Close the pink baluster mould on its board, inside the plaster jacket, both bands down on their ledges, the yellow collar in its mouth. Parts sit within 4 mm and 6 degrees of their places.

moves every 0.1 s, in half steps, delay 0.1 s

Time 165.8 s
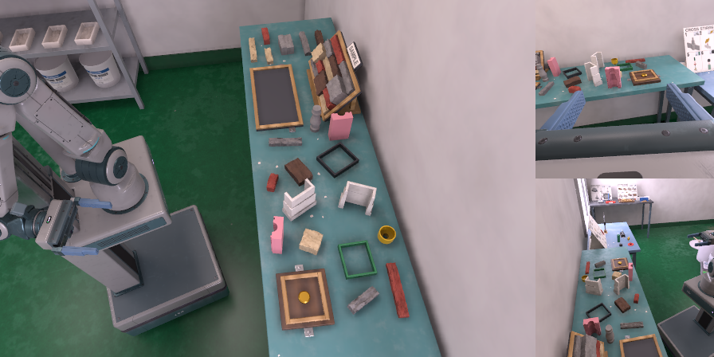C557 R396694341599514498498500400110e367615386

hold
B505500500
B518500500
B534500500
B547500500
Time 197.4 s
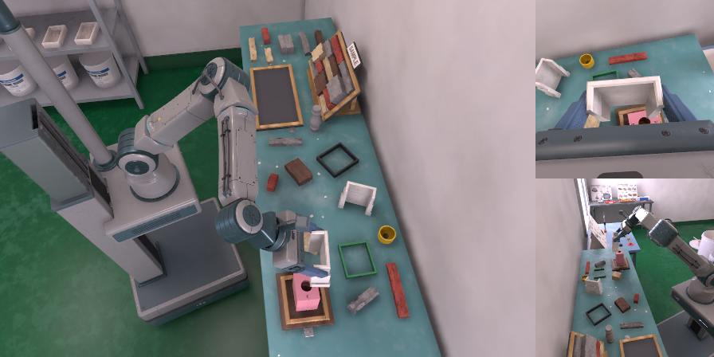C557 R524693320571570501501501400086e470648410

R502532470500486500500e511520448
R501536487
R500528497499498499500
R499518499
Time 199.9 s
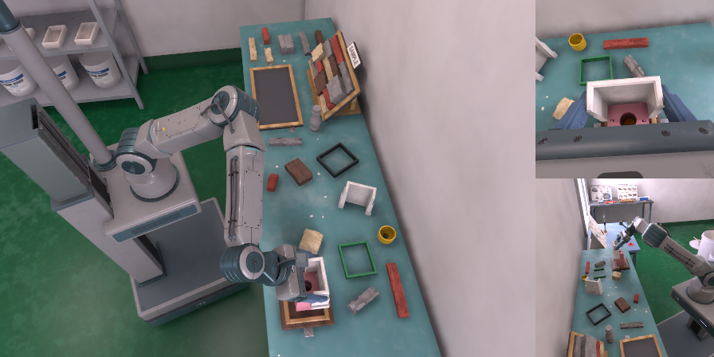C557 R523715314571570508510502400086e475657396

R496552499
R496546499
R496536499
R496526502
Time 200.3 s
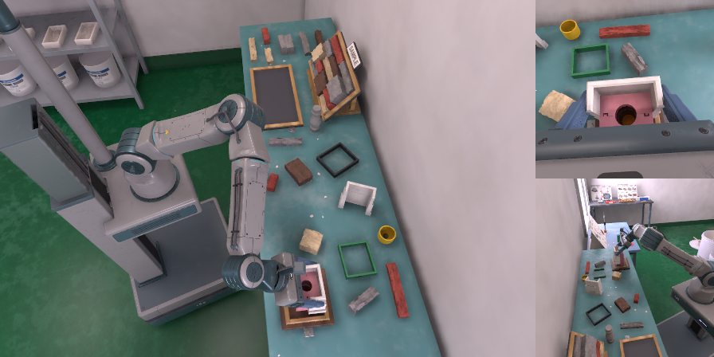C557 R522727314571570508510502400086e478662395

R499520501
R499516501
R500512500
R499510501
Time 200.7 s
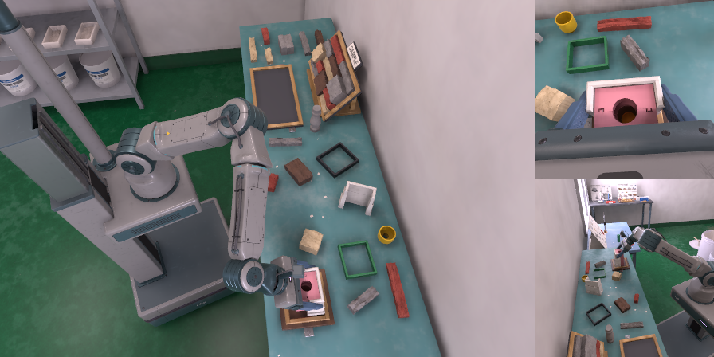C557 R522732314571570508510502400086e479664394

hold
hold
R500502500
hold
R500498500500500500500
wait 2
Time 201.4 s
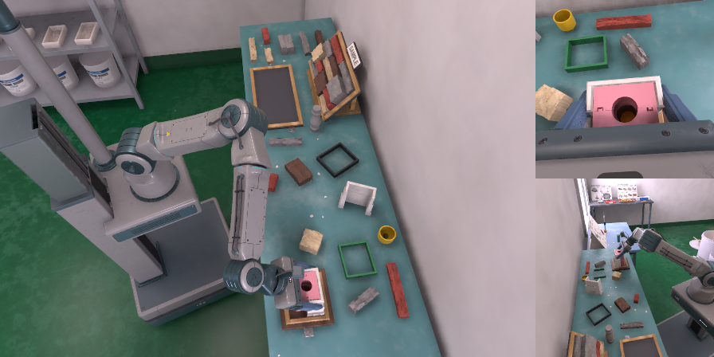C557 R522733314571570508510501400086e479664394

hold
R500500500500500500520
hold
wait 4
R494490500
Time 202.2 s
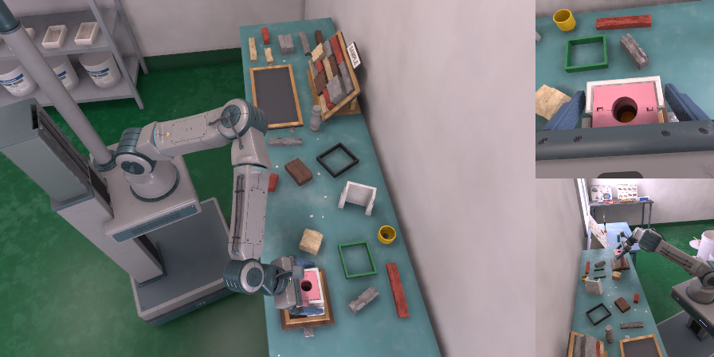C557 R522733314571570508510501400106e479664394

R490478499
R481458497
R476440497e482470503
R477420499e478464507
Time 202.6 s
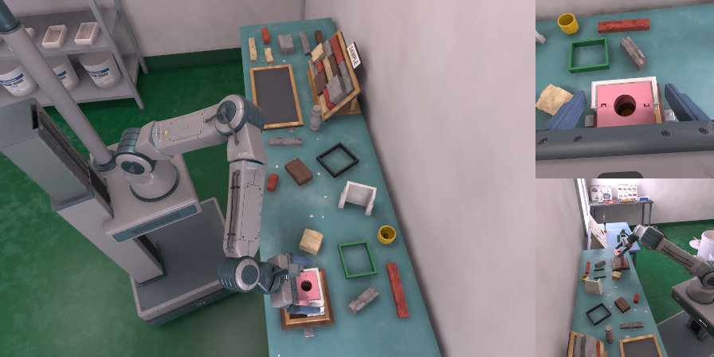C557 R519727314571570508510501400106e478661394

R483410498e475460507
R491412498e475462507
R497420500e479470506
R501440501
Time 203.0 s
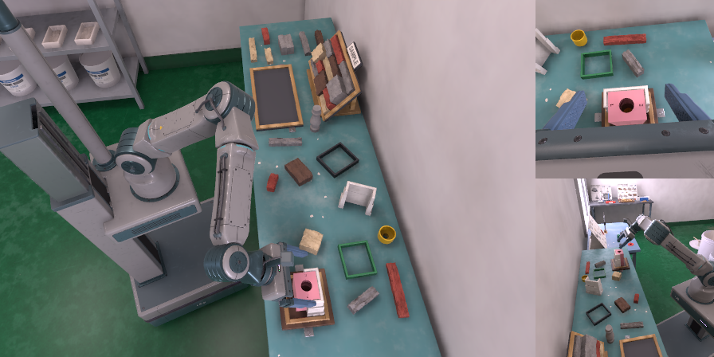C557 R516709313571570508510501400106e473653396

R500458500
R500474500
R500484500
hold
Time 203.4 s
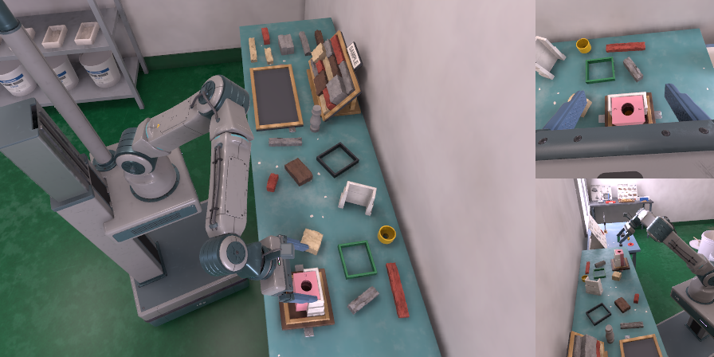C557 R516700313571570508510501400106e470649397

R500498500
hold
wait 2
R501502501500498500500
R506504505496492502500
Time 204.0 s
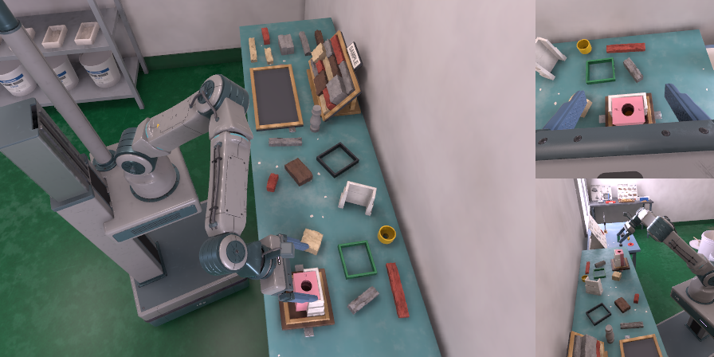C557 R516700314571570508510501400106e469649397

R510506509492486503500
R515510516488480505500
R518514522482472508500
R523516528476464509500
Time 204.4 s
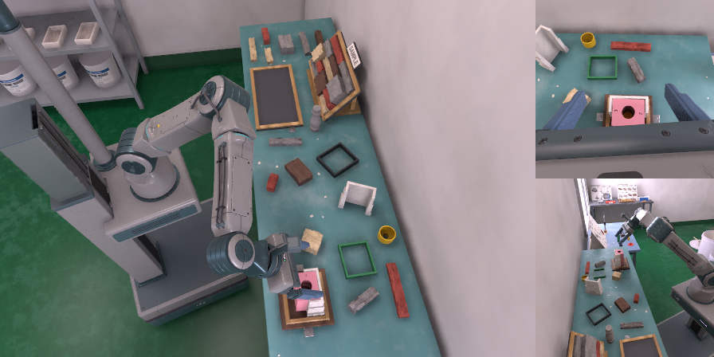C557 R519701316568573511522495403106e470649397

R526520534474456509500
R529522539471450509500e505504512
R531524543468444509500e505504512
R533524548466436508500e508508515
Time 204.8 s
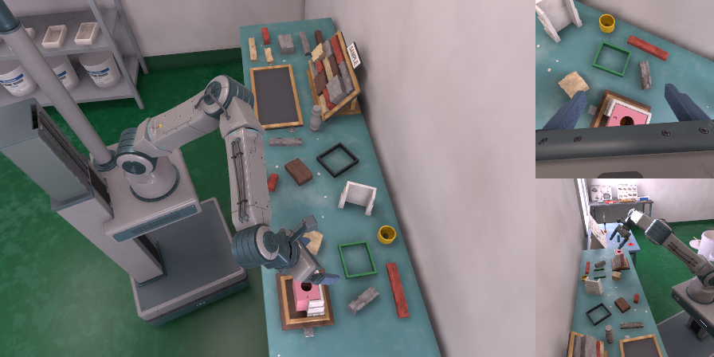C557 R524706323558580517554478419106e472651399

R534526552464428508500e510510516
R534528552464422508500
R533528556462418507500
R535526557463414505500
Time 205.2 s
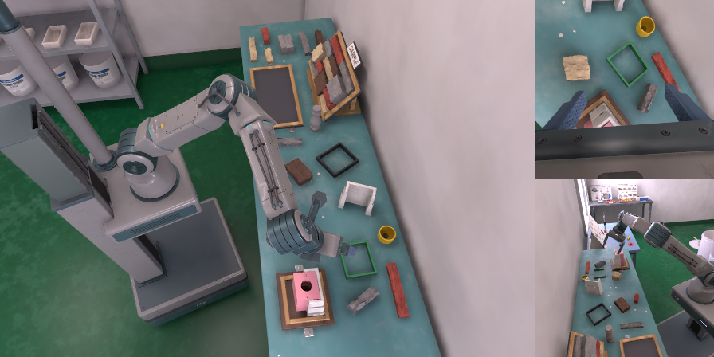C557 R532711334542588523588467466106e474653403

R533524559463408505500
R531524559466404505500
R531524559469402505500
R532520560470400503500
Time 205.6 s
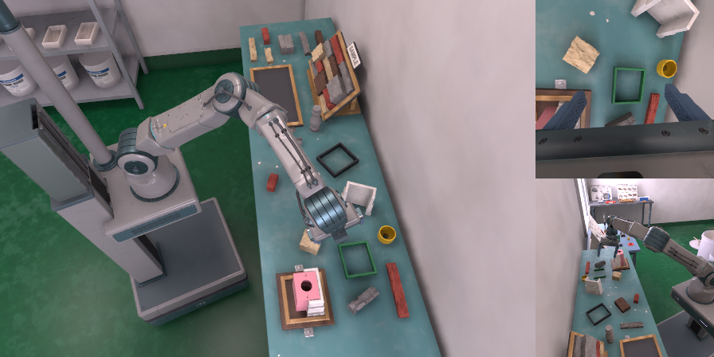C557 R539717347523595522587470539106e476656408

R532518558472398505500
R530514556475398504500
R529514555476400506500
R527510554479402506500
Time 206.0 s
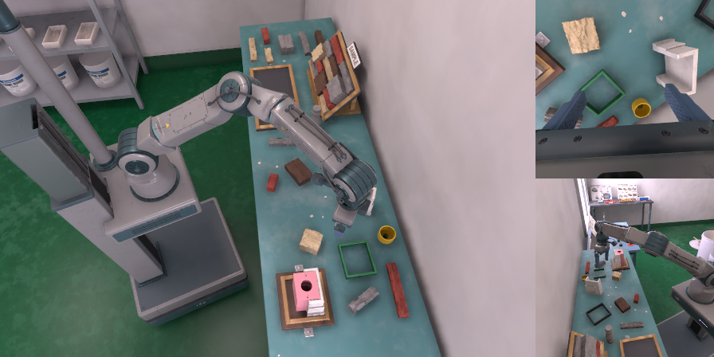C557 R545721359506599513536485592106e478659412

R529508552482406505500
R527506548483410507500e509518526
R526504547485414508500
R525502544486418509500
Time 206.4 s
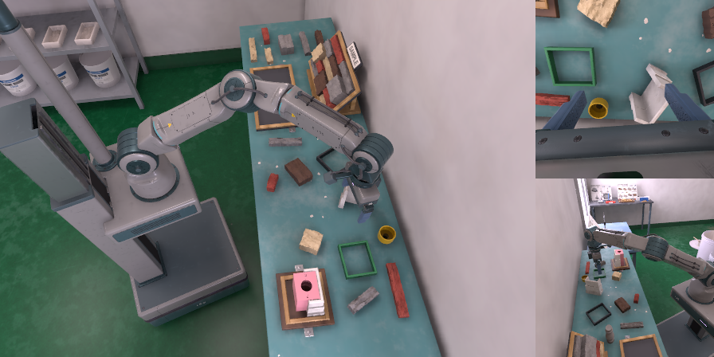C557 R551722370496600501468498595106e479662418

R524500540488426508500
R521500537489432509500
R519498536491440508500
R518498531492448506500
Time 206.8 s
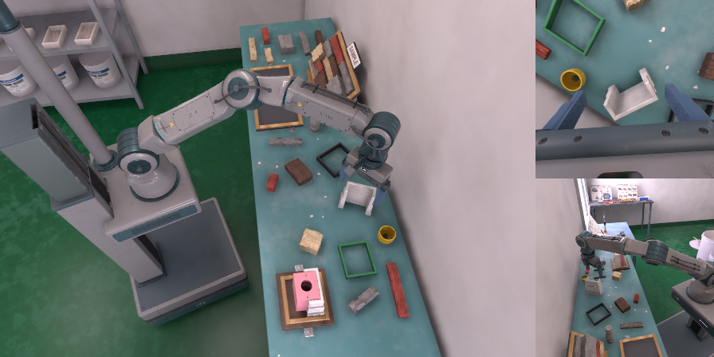C557 R556722379492599489424501564106e480664422

R514498526492456506500
R511498521495464506500
R508498515496472504500
R506498511497482503500
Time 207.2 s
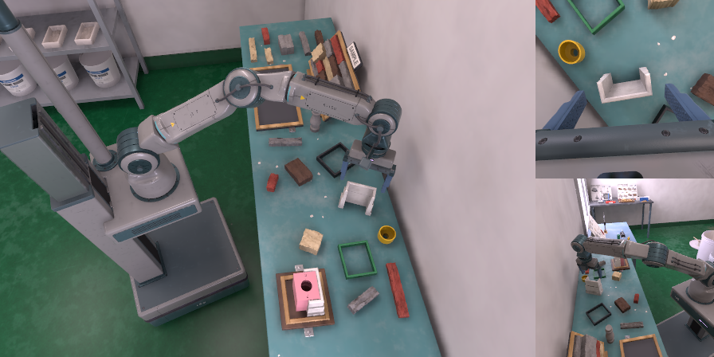C557 R559722384493598482407500538106e480665424

R503498508499490501500
R501500501
hold
hold
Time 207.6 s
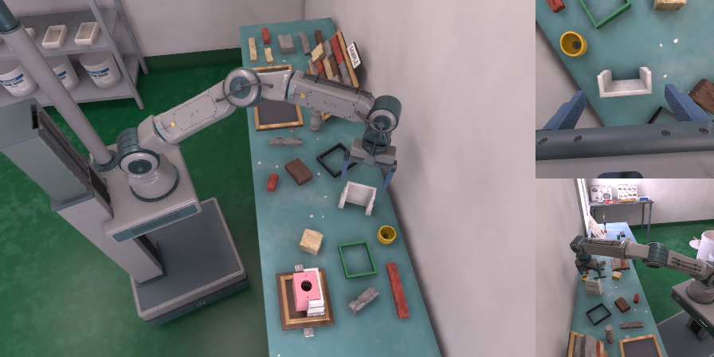C557 R560722385493598480405499531106e480666425

R500502500500500500504
R499512499
R498526496
R498542496e507516514
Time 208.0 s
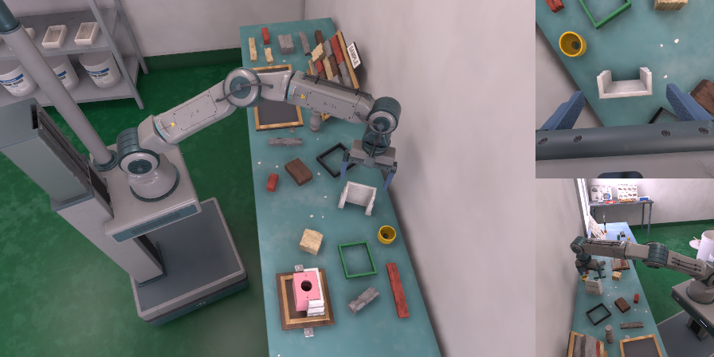C557 R560723385493598480405499531110e480666425

R498552493e507518514
R498550496
R498540496
R500528497
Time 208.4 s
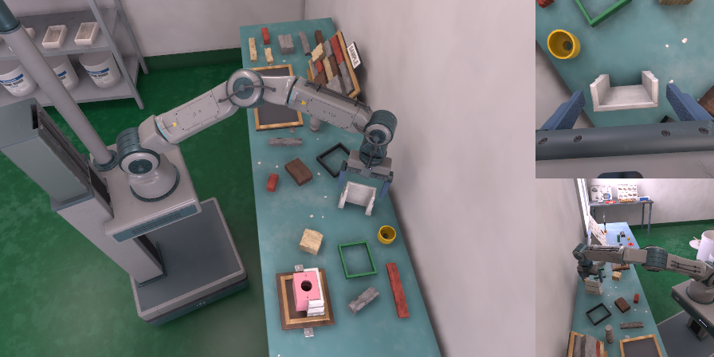C557 R559733384493598481405499531110e481669427

R499518499
R499508499
hold
R500500500500500500460
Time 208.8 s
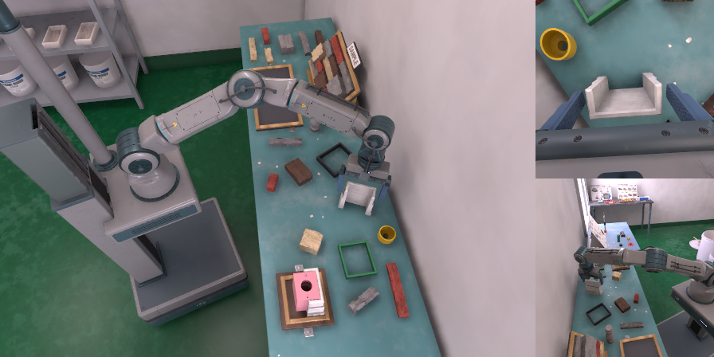C557 R559737383493598481405499531110e482670428

R499500499500500500460
R500500500500500500460
R500498500500500500490
R500498500500500500490
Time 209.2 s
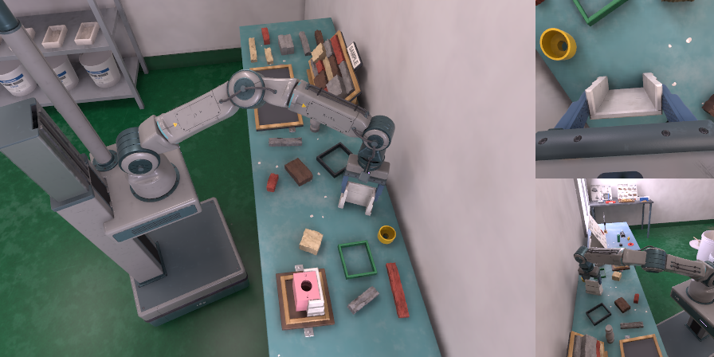C557 R559737383493598480405499531086e482670428

R500498500500500500490
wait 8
R500482500
R499464499500502500500
R496438496500508500500
R494418492500516500500
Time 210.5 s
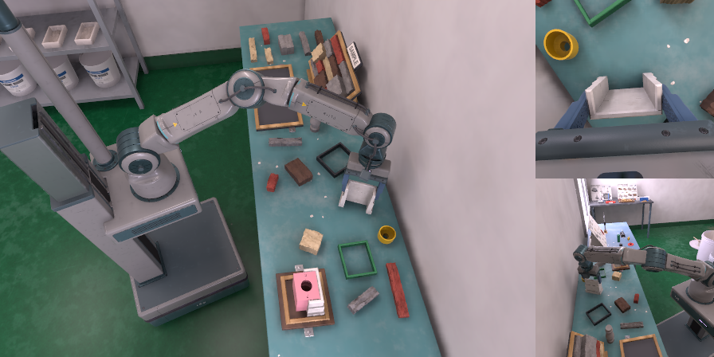C557 R559735383493598480405499531086e481669427

R489416485500524500500
R483430480500532500500
R482450478500538500500e500496479
R480466480500538500500e502500483
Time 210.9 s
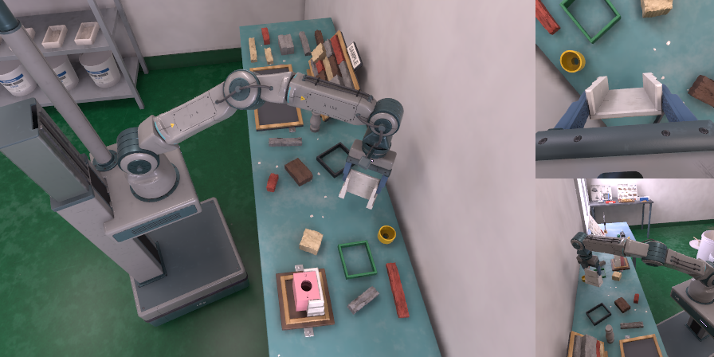C557 R557718380489598482412499547086e480665422

R483478480500538500500e500502482
R482482478501538499500
R482488478501538499500
R482492478500538500500
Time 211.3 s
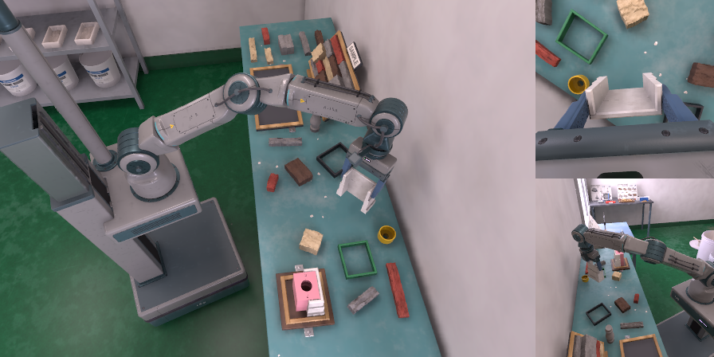C557 R553712376485598486429499571086e481665418

R482494478500538500500
R483494480500538500500
R482492481500538500500
R483492480500538500500
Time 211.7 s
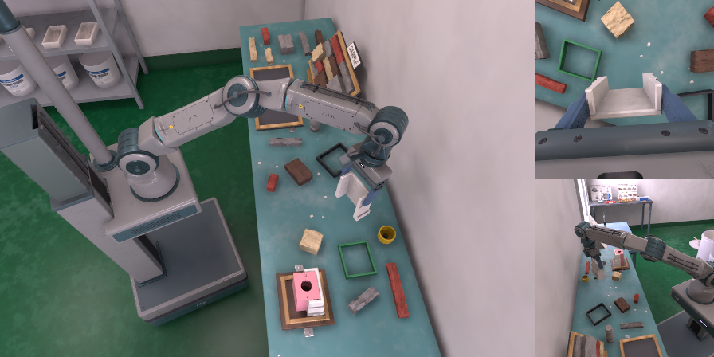C557 R550711372482598490449500586086e481664415

R483492480500538500500
R483492480500538500500
R483492480500538500500e501502487
R483492480500538500500e502502489
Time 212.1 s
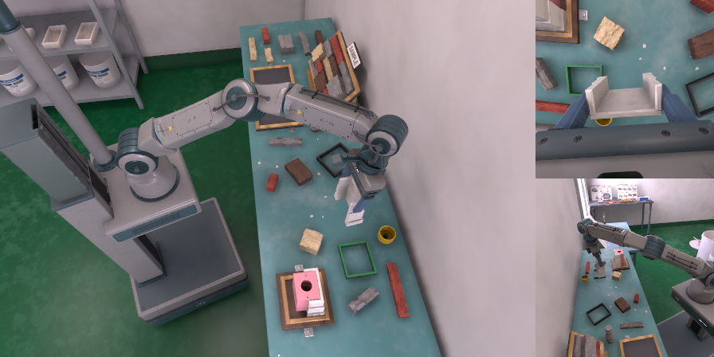C557 R546710368480598495475500597086e481663411

R483492480500538500500
R483492480500538500500
R482492478501538499500
R484492478501538499500
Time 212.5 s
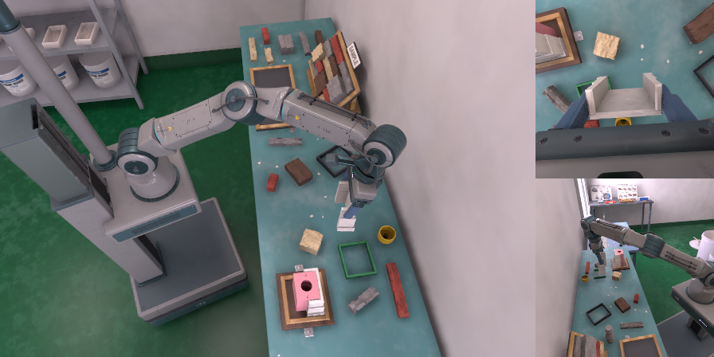C557 R543708363479598501504500600086e481663409

R484490478500538500500
R483492480500538500500
R483492480500538500500
R486490480500538500500
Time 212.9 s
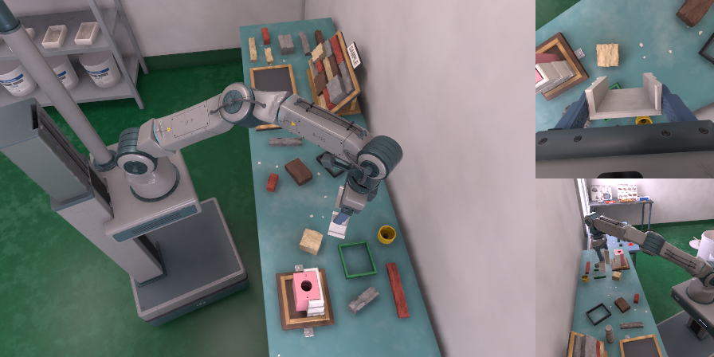C557 R539707358481598508536500593086e480662406

R486492480500538500500e499500492
R483492480500538500500
R483492480500538500500
R484492478500538500500
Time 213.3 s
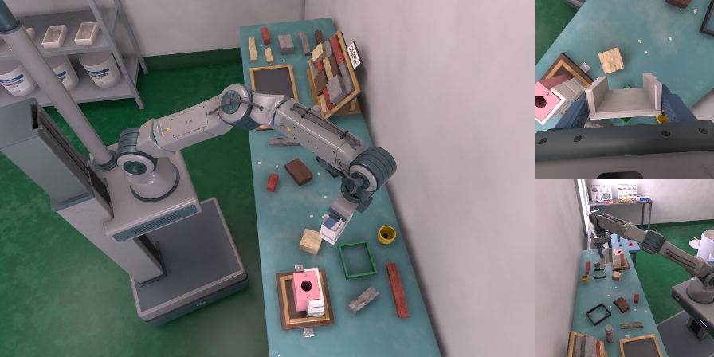C557 R536706354484598513561500580086e479661404

R486492477500538500500e488486487
R486492480499538499500e488482489
R484492478500538500500e488486489
R484492478500538500500
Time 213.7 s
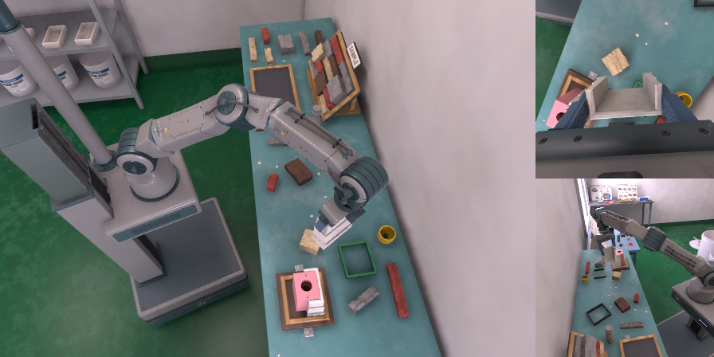C557 R532705349488598516581500559086e477658401

R486492477500538500500
R484490478500538500500
R486490480500538500500
R484492478500538500500
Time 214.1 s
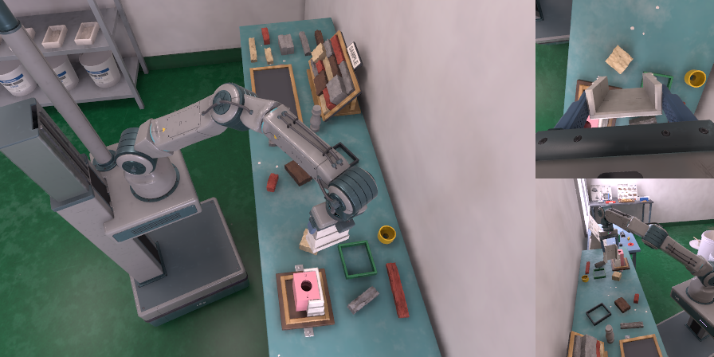C557 R529703344493598519594500534086e476656399

R484492478500538500500
R484492478500538500500e499498499
R486492477499538499500
R486494477500538500500
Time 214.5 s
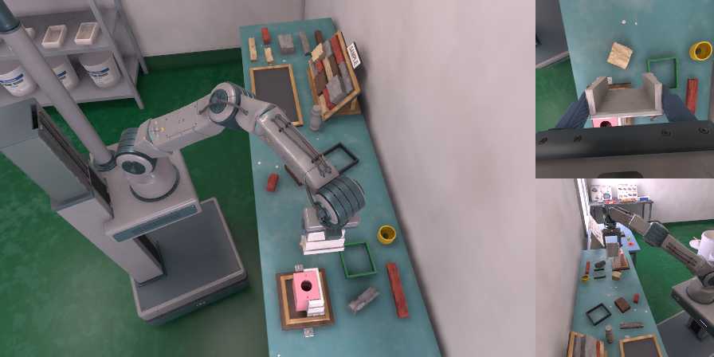C557 R526702340499598521600500506086e475655398

R484492478500538500500
R483492477500538500500
R486490480500536500500
R486490477500538500500
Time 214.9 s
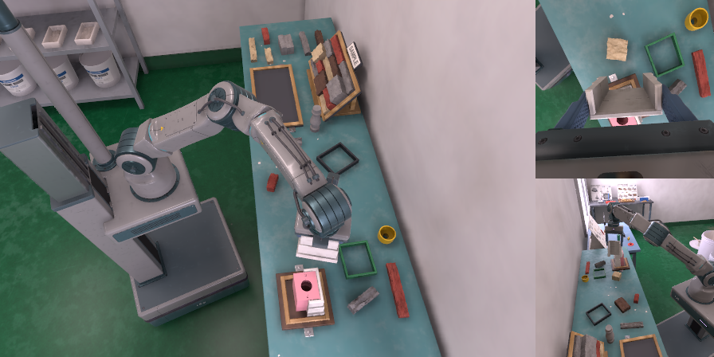C557 R523701335505598520597500477086e474654398

R484492475500538500500e500502497
R484492475500538500500
R486492477500538500500
R486492477500538500500
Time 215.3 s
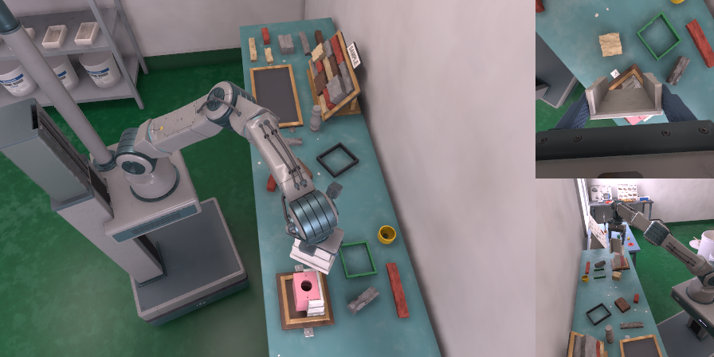C557 R520699330510598518587500451086e473653397

R484492478500538500500
R484492478499538501500
R484492475499538501500
R484492475500538500500
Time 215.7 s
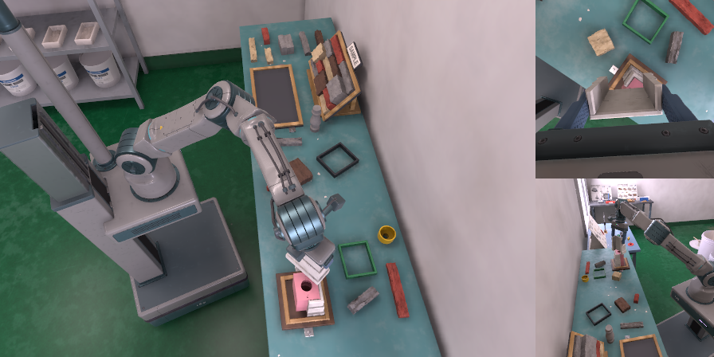C557 R517698325514598514569501428086e473653396

R484492475500538500500e504504498
R483492477500538500500e504506498
R486492477500538500500e501504499
R484492478500536500500
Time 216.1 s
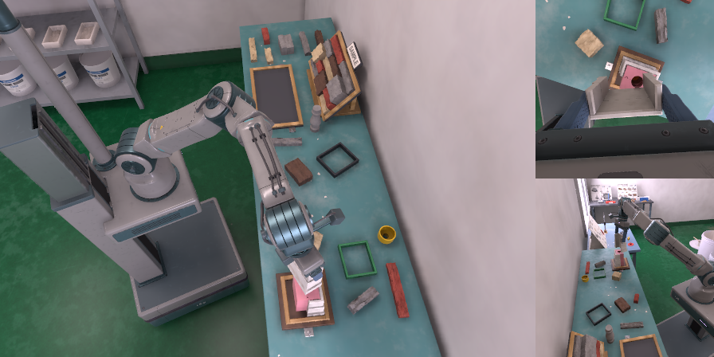C557 R514697320517598510546501411086e473653396

R489494485500522500500
hold
hold
hold
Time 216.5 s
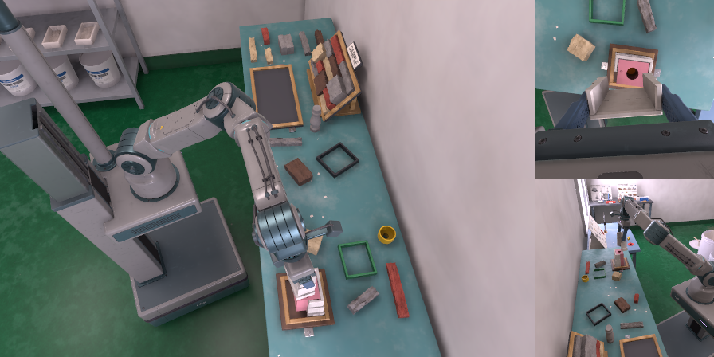C557 R512696316519598507530501405086e473653395

hold
hold
R499500501
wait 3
R494496489500516500500
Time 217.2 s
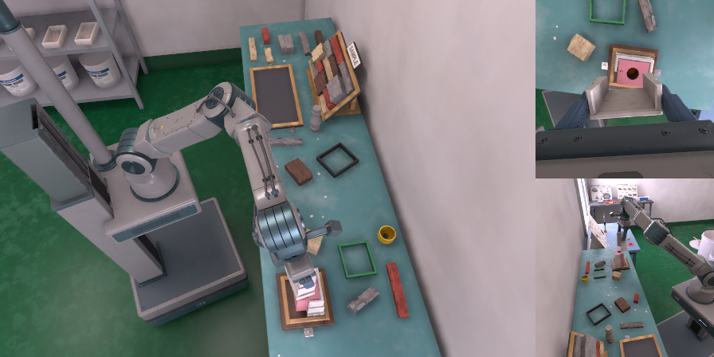C557 R511696317519598507531501405086e473653395

R487500481500530500500
R486512480500530500500
R491524486500522500500
R495524493500512500500
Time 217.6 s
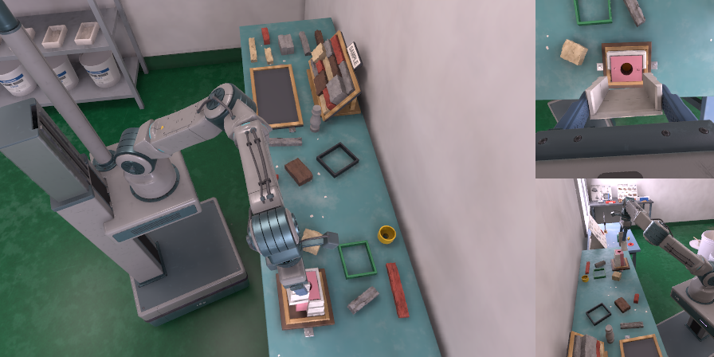C557 R509698313520598503513501401086e473654395

R499516499
R499506501e507508504
Re506506502
hold
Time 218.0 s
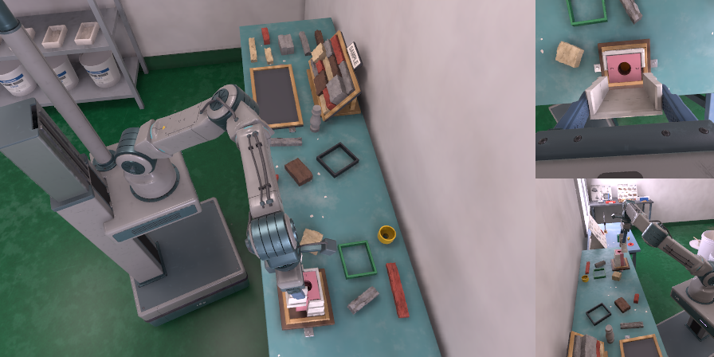C557 R509702313520598503510501400086e475656396

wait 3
R500500500
R500506500
R500510500
R499510501
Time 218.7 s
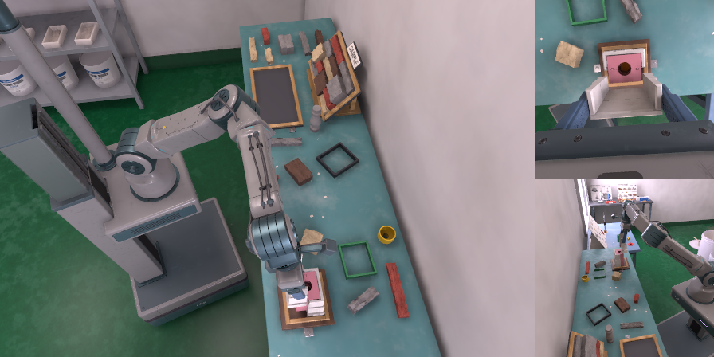C557 R509702313520598503510501400086e475656396

R499508501
R500508500
R500510500
R500510500
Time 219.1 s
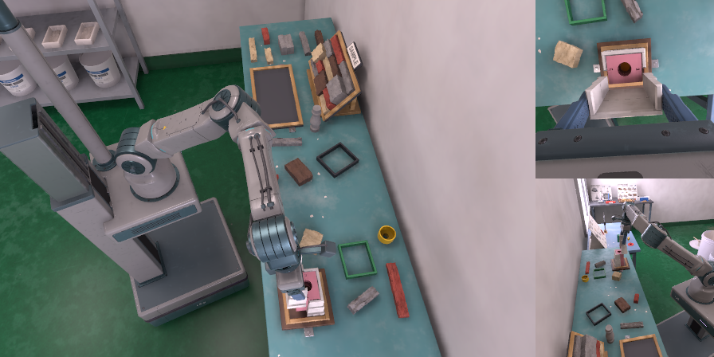C557 R509705313520598503510501400086e476657396

R501508501
R501504501
hold
hold
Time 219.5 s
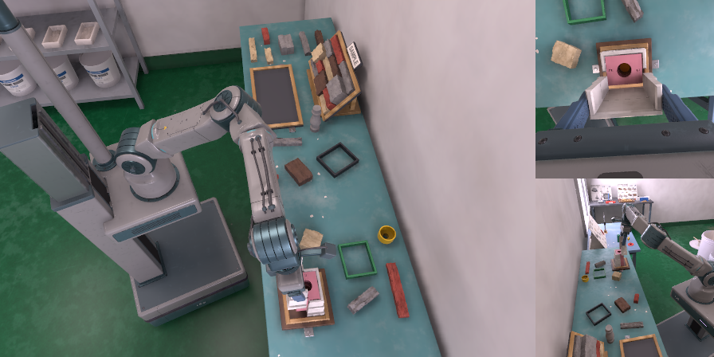C557 R509707313520598503510501400086e476657397

R500510500
R500524500
R503540500
R504550501e514524505
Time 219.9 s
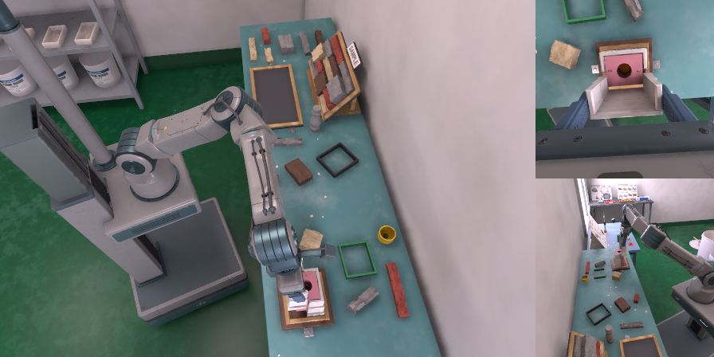C557 R509710313520598503510501401086e477658397

R504554501e516526506
R503554500e514524505
R503550500e511520502
R503548500e510520501
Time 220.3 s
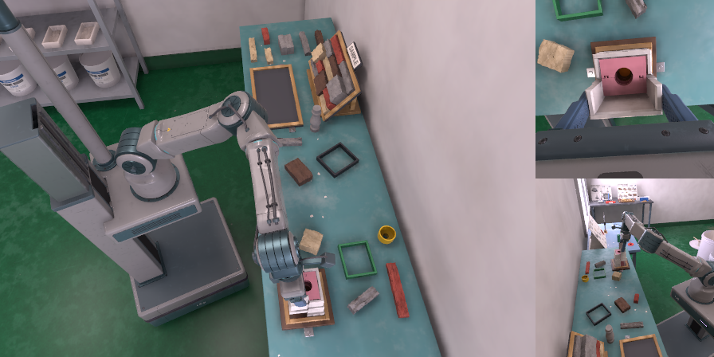C557 R510721313520598503510501401086e480663398

R501538501e509516502
R500526500
R500518500
R500516500
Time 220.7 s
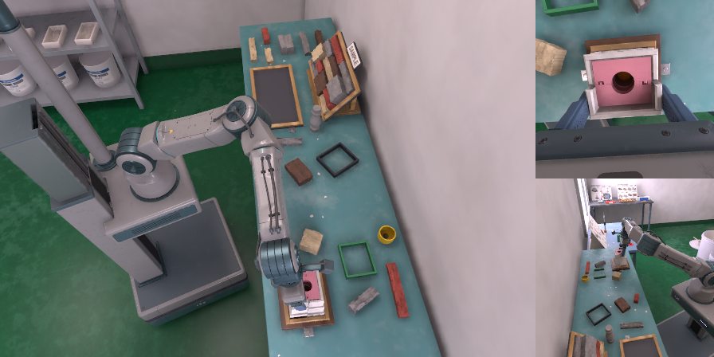C557 R511729313520598503510501400086e482667398

R500512500
R499508501
R499504501
hold
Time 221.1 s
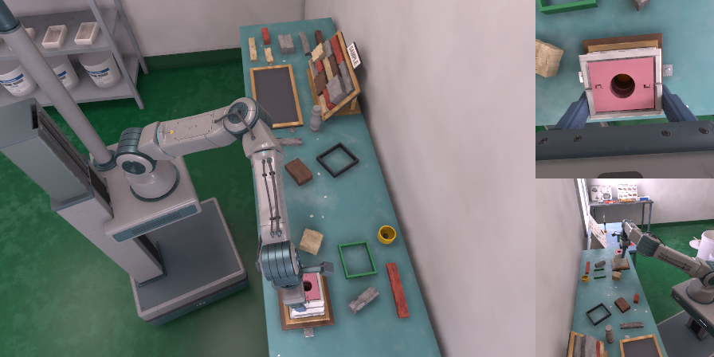C557 R511733313520598503510501400086e482668398

R500502500500500500500
hold
R500498500
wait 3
R500500500500500500520
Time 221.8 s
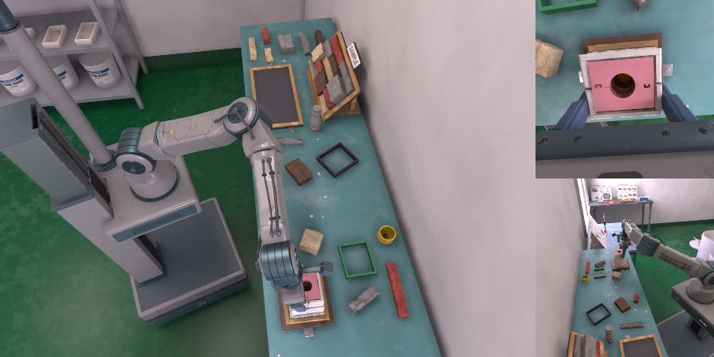C557 R511733313520598503510501400086e482668398

hold
hold
hold
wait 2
R500486500
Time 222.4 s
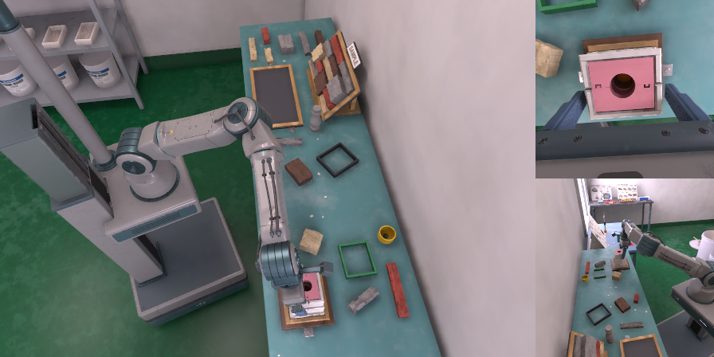C557 R511733313520598503510501400106e482668398

R500468500
R499438501
R500420506e483468504
R507420522501498496500e483468517
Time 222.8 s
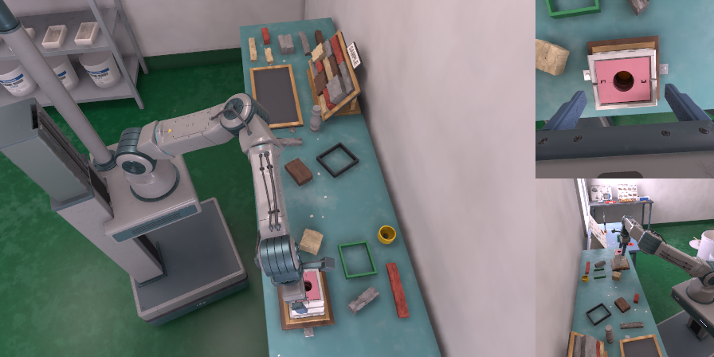C557 R511724313520598503510501400106e481664398

R513440543501494493500
R520470571501490490500
R529500595502488489504
R534518607502486486500e488482586
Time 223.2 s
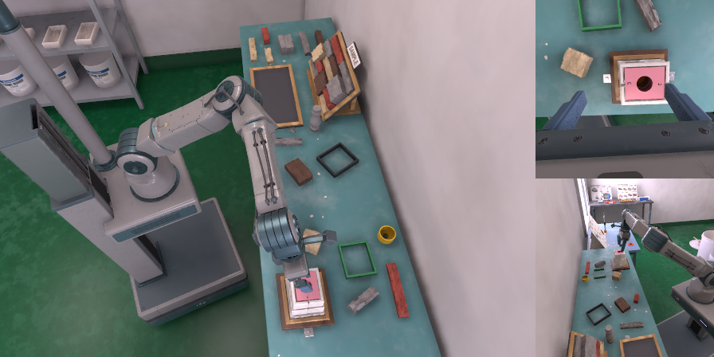C557 R514714324525597504515500401107e477657405

R532522609503484484500e486486586
R531524610505484486500e481488582
R531524610505486486500e476488575
R532524611505486486500e473488573
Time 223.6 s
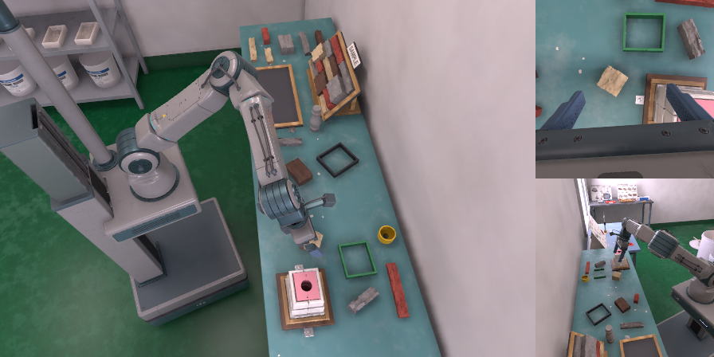C557 R520718345534594509525500403110e473654423

R531522610505486486500e472490568
R531522610505484486500e471492563
R532524611506484487500e471494557
R532524611506486487500e471496554
